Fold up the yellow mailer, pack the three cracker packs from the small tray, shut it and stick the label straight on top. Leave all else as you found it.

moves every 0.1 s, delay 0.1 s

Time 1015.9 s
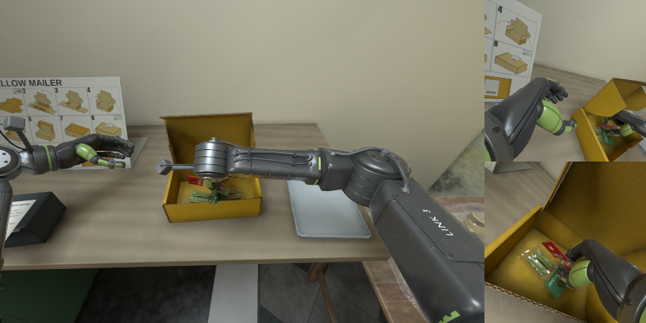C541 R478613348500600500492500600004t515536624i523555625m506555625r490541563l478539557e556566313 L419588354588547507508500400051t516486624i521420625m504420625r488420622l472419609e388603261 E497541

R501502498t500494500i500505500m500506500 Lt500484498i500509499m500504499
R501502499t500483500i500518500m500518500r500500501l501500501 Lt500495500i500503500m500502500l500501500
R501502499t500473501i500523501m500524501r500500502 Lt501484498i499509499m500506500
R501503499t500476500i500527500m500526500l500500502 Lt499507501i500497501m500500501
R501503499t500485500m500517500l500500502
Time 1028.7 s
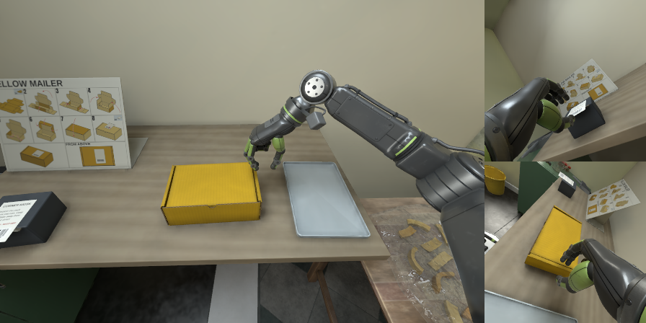C541 R513591351503600495400504508030t515525624i523569625m506570625r490540566l478539560e587563306 L367596287490555583506583445034t515477624i521428625m504429625r488428621l473426609e399576167 E497541

L491514498504497500500e493498504
L494518513504498501500e486511514
L497516522e483515518
L498510522501500500500
L499504513
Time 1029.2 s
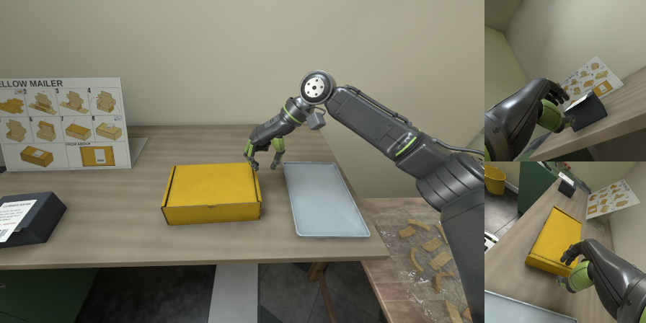C541 R513591351503600495400504508030t515525624i523569625m506570625r490540566l478539560e588563306 L363604290487550586507586450034t515477624i521428625m504429625r488428621l473426609e394576170 E497541

L500500504
hold
hold
hold
hold
R500500500 L502499500
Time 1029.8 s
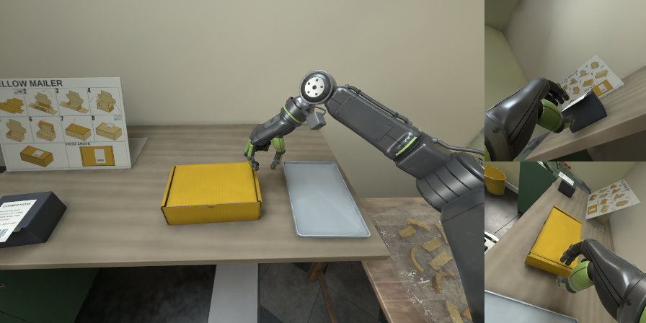C541 R513591351503600495400504508030t515525624i523569625m506570625r490540566l478539560e587563306 L362605292488550586508587450034t515477624i521428625m504429625r488428621l473426609e392579173 E497541

hold
R501500500 L502499500
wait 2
E508501
E532503
E563505
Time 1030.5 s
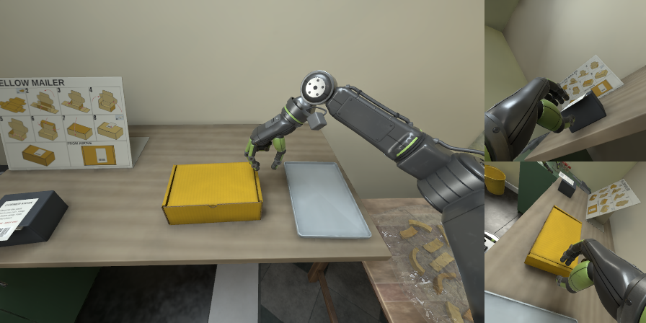C541 R515591351503600495401504510030t515525624i523569625m506570625r490540566l478539560e588563305 L364605295489550586507587450034t515477624i521428625m504429625r488428621l473426609e391579174 E498541

E586507
E588507
E567505
hold
hold
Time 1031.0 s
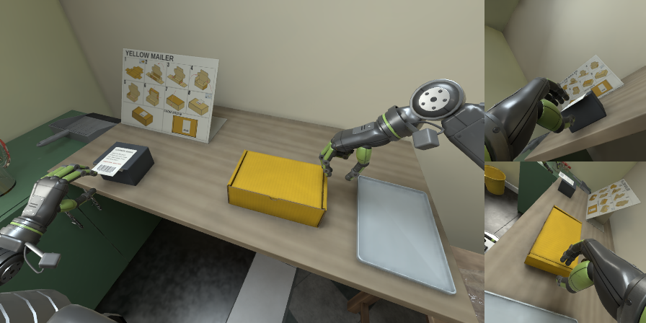C543 R560590335501600494412504547030t515525624i523569625m506570625r490540566l478539560e611563264 L399604340522550584487587451034t515477624i521428625m504429625r488428621l473426609e379578219 E520543

hold
hold
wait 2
L502499502i500501500r500501500l500501500
L504499512t500496501i500505500m500504501r500505500l500505500
L505499523i500505500
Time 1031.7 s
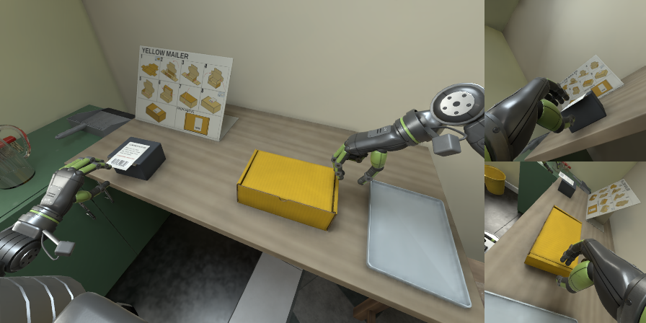C543 R564590333501600494414504550030t515525624i523569625m506570625r490540566l478539560e612563260 L404604344525550583486587452034t515477624i521429625m504429625r488428621l473426609e379578223 E522543

L505499524t500496500i500505500m500505500r500505500l500505500
L504499518t500494500i500505500m500506500r500505500l500505500
L503498509i500505500m500506500r500505500l500505500
L501498502t500495500i500506500m500506500r500505500l500505500
Lt500495500i500506500m500506500r500505500l500505500
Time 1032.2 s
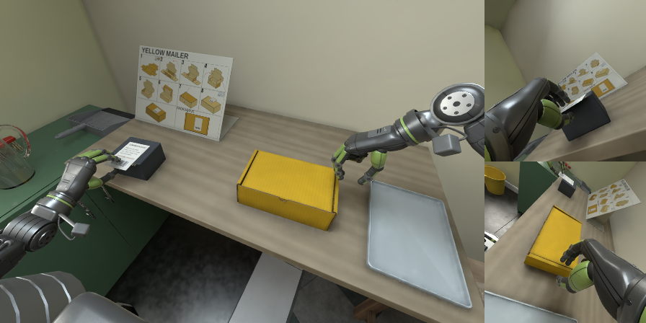C543 R564590333501600494414504550030t515525624i523569625m506570625r490540566l478539560e612563260 L405604354525550583486586452018t515470625i521437626m504437626r488436621l473434609e378583232 E522543

Lt500495500i500506500m500506500r500505500l500505500
Lt500495500i500506500m500506500r500505500l500505500
Lt500495500i500506500m500506500r500505500l500505500
Lt500495500i500506500m500505500r500505500l500505500
Lt500497499i500502499m500502499r500506500l500506500
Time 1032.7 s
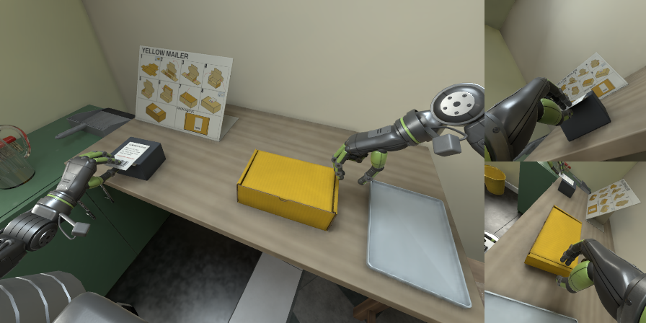C543 R564590333501600494414504550030t515525624i523569625m506570625r490540566l478539560e612563260 L405604354525550583486586452003t515463625i521446626m504446626r488444622l472442609e378583232 E522543

Lt500494498i500503498m500502498r500507500l500507500
Lt501490496i499505497m500503497
Lt501488496i499507498m500504498r500502499
Lt501488496r500503498
Li500505498
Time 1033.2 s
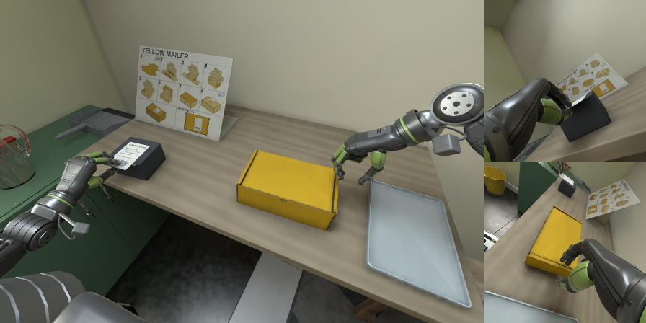C543 R564590333501600494414504550030t515525624i523569625m506570625r490540566l478539560e612563260 L405604354525550583485587452000t515462624i521448625m504447625r487450622l472450609e377583232 E522543

Le498495502
Lr501503499e494488504
Le492483506
Le492482508
Le492480509
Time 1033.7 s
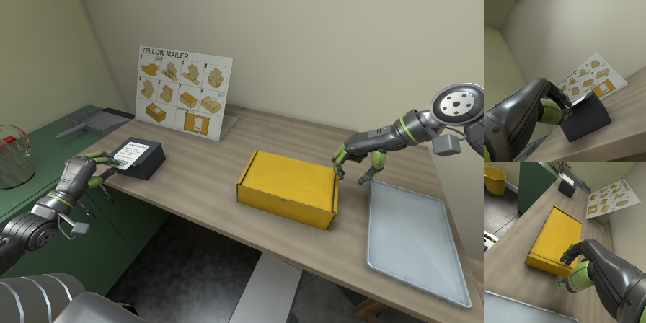C543 R564590333501600494414504550030t515525624i523569625m506570625r490540566l478539560e612563260 L405604354525550583486587452000t515461624i521448625m504447625r487450622l473451609e375579233 E522543

L502501500e492479511
Le492478513
Le492476514
Le493475517
R501499500 Le494474517
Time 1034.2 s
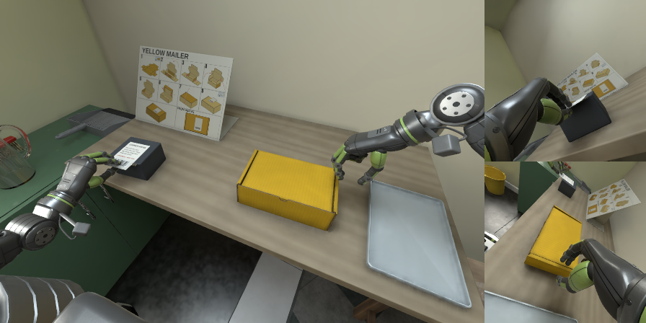C543 R564590333501600494414504550030t515525624i523569625m506570625r490540566l478539560e612563261 L405604354525550583486587453000t515461624i521448625m504447625r487450622l473451609e371568239 E522543

Le495475517
Le497479519
L503501500r501504498e497479519
Re500500500 Le499479521
Le500482520
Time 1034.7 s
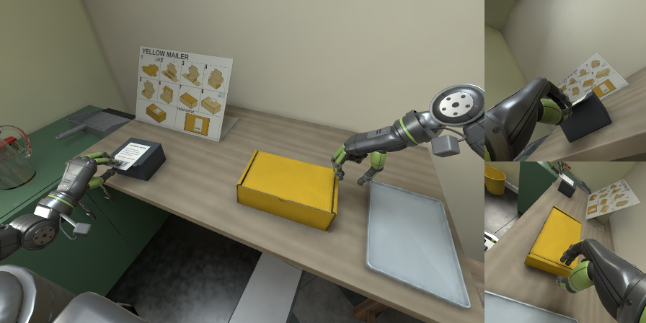C543 R564591333501600494414504550030t515525624i523569625m506570625r490540566l478539560e612563260 L405604354524550583485587452000t515461624i521448625m504447625r487450622l473451609e369556248 E522543

Le501482521
Le502484521
L503501500e502486518
L503501500499501499500e502487517
Le503488519
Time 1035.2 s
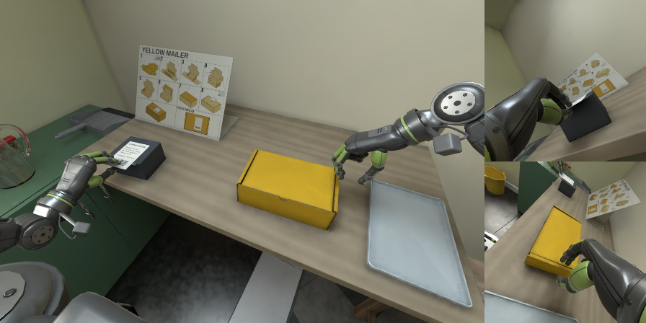C543 R564590333501600494414504550030t515525624i523569625m506570625r490540566l478539560e612562260 L405604354524550583485587452000t515461624i521448625m504447625r488450622l473451609e370546257 E522543

Le504489519
Le504491517
Le504492516
Le504492516
L504502500e504493515
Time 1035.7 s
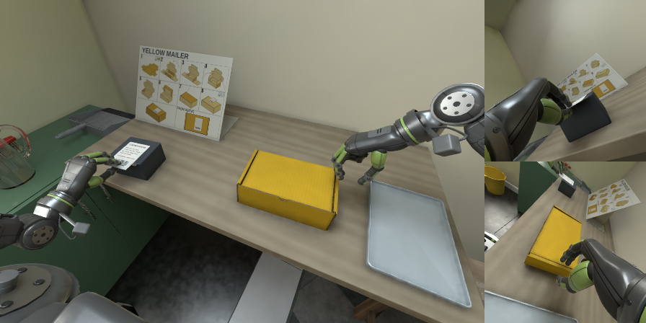C543 R564590333501600494414504550030t515525624i523569625m506570625r490540566l478539560e612563260 L405604354525550583485587453000t515461624i521448625m504447625r488450622l473451609e371540265 E522543

Le505494516
Le505494515
Le505494515
Le505495514
L503497499e505492510
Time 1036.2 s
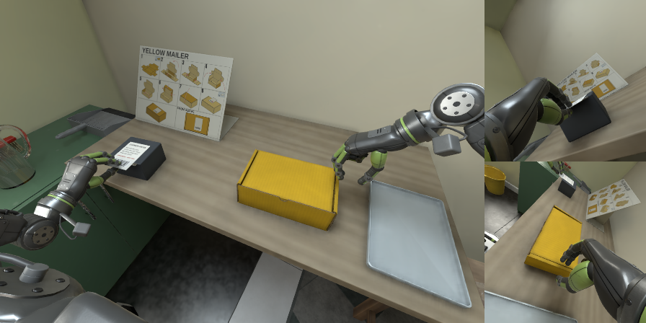C543 R564590333501600494414504550030t515525624i523569625m506570625r490540566l478539560e612563260 L405604354524550583485587453000t515461624i521448625m504447625r488450622l473451609e374536273 E522543

L501487497499501499500e505485502
L499473493500501499500e505475491
L497459485501501499500
L497455482502501499500t502491497r500499500
L502462487502500499500
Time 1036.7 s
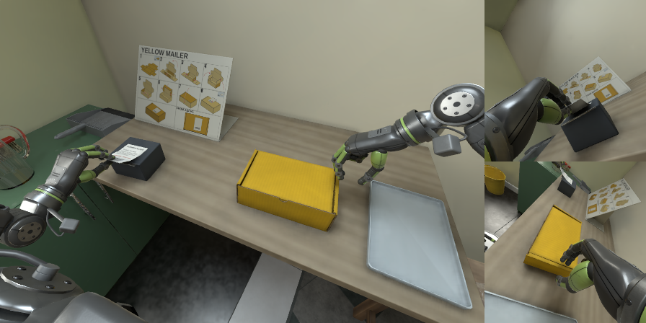C543 R564591333501600494414504550030t515525624i523569625m506570625r490540566l478539560e612563259 L404594351526549583485587453000t515459624i521448625m504448625r488453620l473451609e377525270 E522543

L511473497
L523483509501500500500
L535490518
L547493526
L556494528
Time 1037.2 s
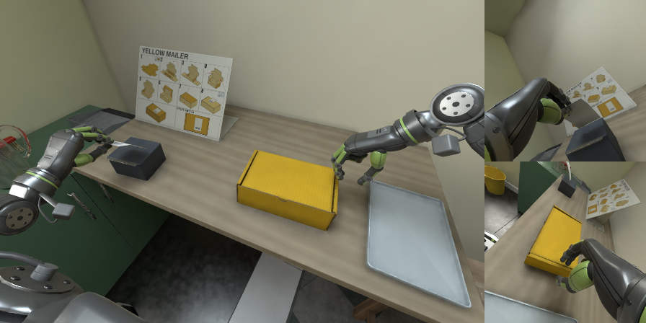C543 R564591333501600494414504550030t515525624i523569625m506570625r490540566l478539560e612563260 L412581353526547584486588455000t515459624i521448625m504448625r488452621l473451609e379518266 E522543

L561495524
L563495518
L565496510
L566497503501500500500
L567498499
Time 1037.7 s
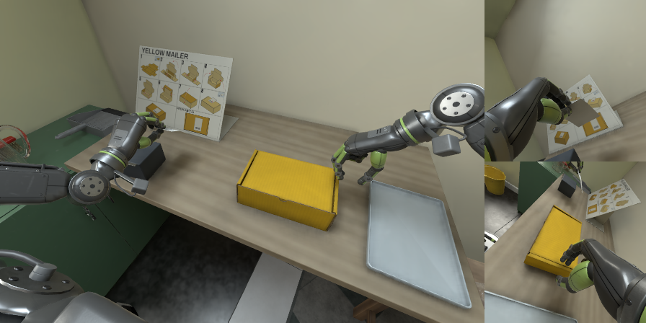C543 R564591333501600494414504550030t515525624i523569625m506570625r490540566l478539560e612563260 L444579365526548584486588455000t515459624i521448625m504448625r488452621l473451609e375537278 E522543

L566498497
L566498496
L565498493
L565498487501501500500
L563498481501502500500
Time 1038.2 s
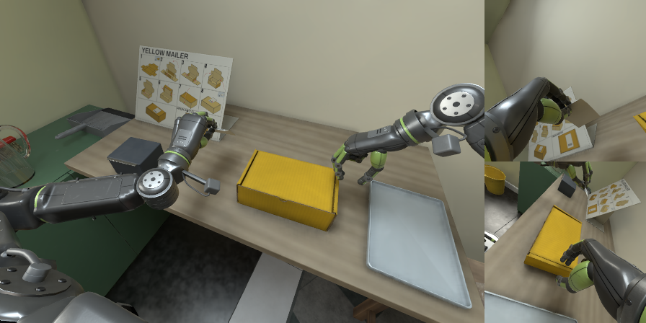C543 R564591333501600494414504550030t515525624i523569625m506570625r490540566l478539560e612563260 L480579364526547584486588455000t515459624i521448625m504448625r488452621l473451609e388581297 E522543

L561498474500502500500
L559498469500502500500e565535520
L557498466500503499500
L554498465500503499500
L550498467500503500500
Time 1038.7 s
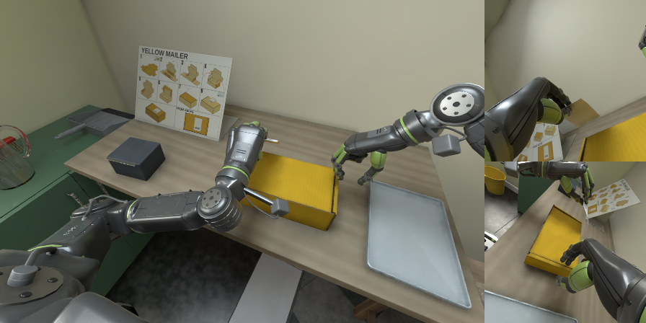C543 R564591333501600494414504550030t515525624i523569625m506570625r490540566l478539560e612562260 L512579350529547583485588456000t515459624i521448625m504448625r488452621l473451609e422604309 E522543

L543498471500503500500
L531498478
L518499487
L507499494500501500500
hold
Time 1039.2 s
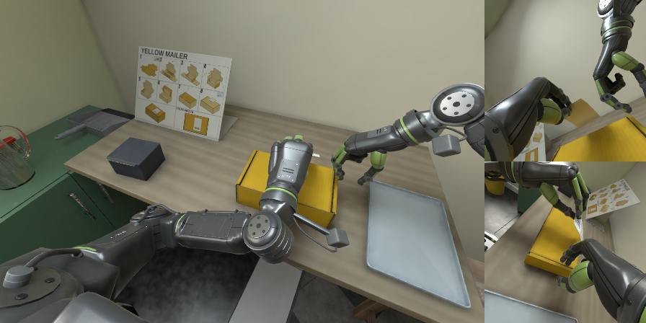C543 R564591333501600494414504550030t515525624i523569625m506570625r490540566l478539560e611562260 L532578337532547582483588456000t515459624i521448625m504448625r488452621l473451609e446611308 E522543

hold
L498499500
hold
hold
L498499499
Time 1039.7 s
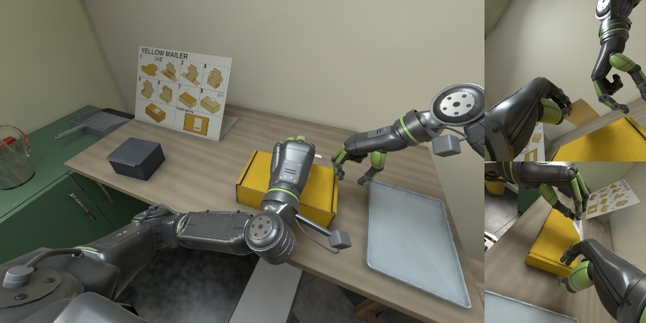C543 R564591333501600494414504550030t515525624i523569625m506570625r490540566l478539560e612563260 L532578337532547582483588456000t515459624i521448625m504448625r488452621l473451609e446611308 E522543

hold
L498499500
hold
hold
L496507496
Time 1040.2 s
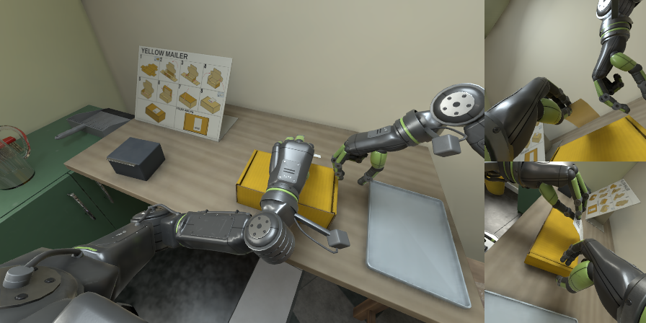C543 R564591333501600494414504550030t515525624i523569625m506570625r490540566l478539560e612563260 L532578337533547582483588456000t515459624i521448625m504448625r488452621l473451609e445611308 E522543

L492516493
L492521492499500500500
R497499500 L494522492498500501500
R491501504500501500500 L496522492497500501500
R482504510 L496522491496500502500e494505493
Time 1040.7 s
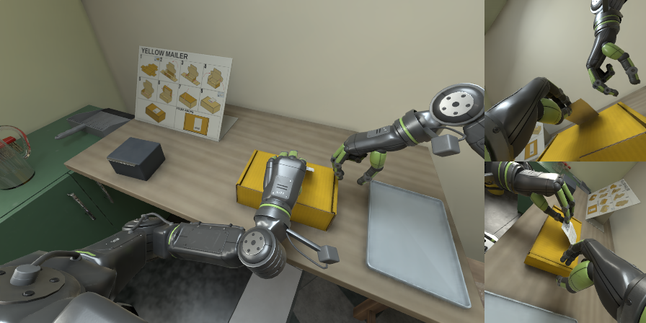C543 R563591333501600494414504550030t515525624i523569625m506570625r490540566l478539560e611563260 L529588334532549581482587455000t515459624i521448625m504448625r488452621l473451609e441614304 E522543

R471507517500501500500 L497520492494500503500e497504495
R463508520 L497517494492500503500e499504495
R460508518 L498510497e500502497
R462508514
R471510509
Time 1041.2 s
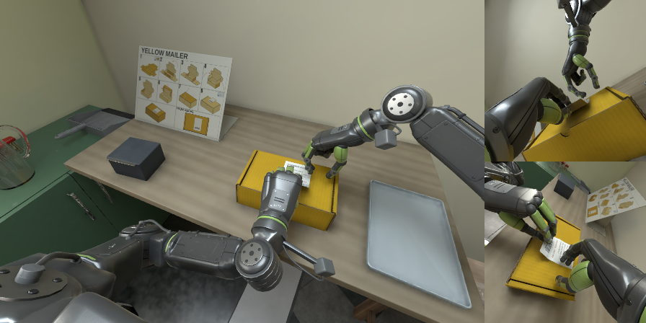C543 R546595342500600493414504551030t515525624i523569625m506570625r490540566l478539560e602563270 L528597331530557576479582447000t515459624i521448625m504448625r488452621l473451609e439616301 E522543

R482510504501501500500
R492511501
R498511499
Rm500501501
Ri501503501m500502502 Lt502491497i499506498m501504499
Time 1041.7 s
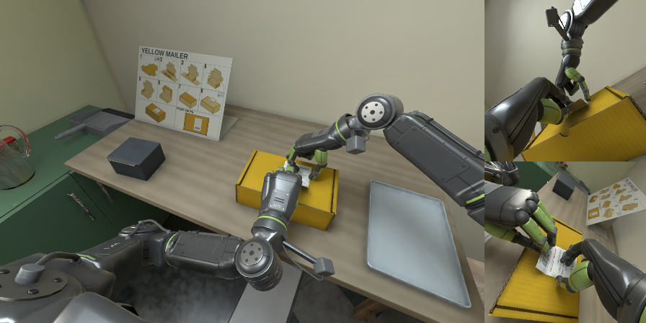C543 R539599345500600495415502552027t515525624i523567624m506567624r490540566l478539560e597566274 L528597331530557576479582447000t515459624i521448625m504448625r488451621l473451609e439616301 E522543

R502508498m500503502
Ri501504502
R502508498i501505502m500504503 Lt501493498i499505499m500502499
Rm500505503 Lt500497499i500501499m500501499
Ri501506502 Lt500501500i500498500m500499500r500499500l500499500
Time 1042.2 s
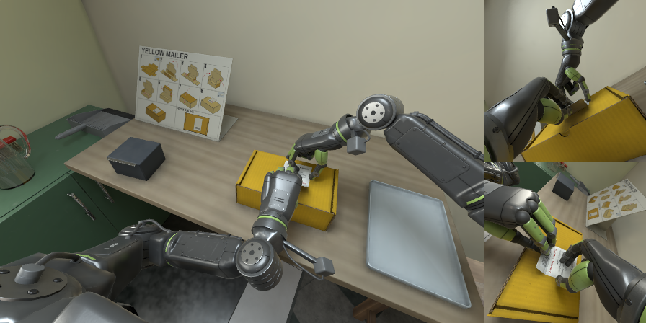C543 R539599345499600495414502552027t515525625i523566625m506567624r490540566l478539560e597566274 L528597331530557576479582447000t515460624i521449625m505448626r488450621l473451609e439616302 E522543

Ri501507501m500506503 Lt500502500i501496500m500496500r500497500l500496500
Ri501507501 Lt500504499i500494500m500494500r500495500l500495500
Ri501507501m500506503 Lt500515499i500484500m500486499r500486500l500483500
Ri501506501m500507503 Lt500516499m500486500r500489500
Ri501506501 Lt500515499r500487500l500489500
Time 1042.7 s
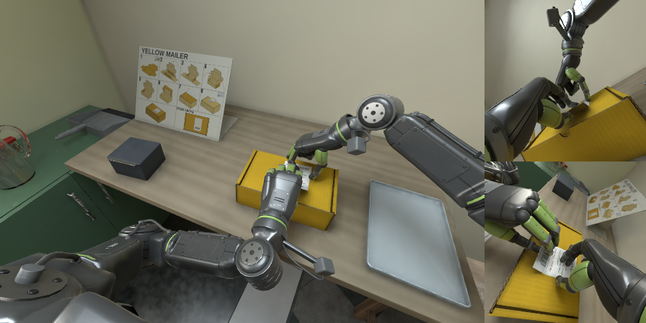C543 R539599345499600496414502552028t515525625i524568625m506568624r490540566l478539560e597566274 L528597332530557576479582447020t515472624i521437625m505438625r488441621l472439610e439616302 E522543

Ri501507501m500507504 Lt500509499l500492500
Rm500508504
hold
Lt500504500r500499500
Ri500504501m499509504 Lt500503501
